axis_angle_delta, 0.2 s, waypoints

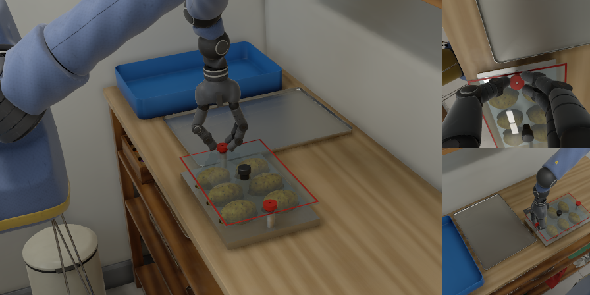R 570 -27 91, 1 0 -100, 97 -24 1, 21, tips 0 -23 176, 15 18 177, -15 23 178. Base. Camera 68 -1606 958, 27 84 -47, 94 -33 -6

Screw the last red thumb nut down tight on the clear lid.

position: 0.1 0.0 0.0; rotation: 0.00 0.00 -1.00 22.5; gripper: 0.6; thumb: 0.0 0.8 -0.2; index: 0.0 -0.4 -0.1; middle: 0.0 -0.6 -0.2
base: 0.0 0.0 0.0
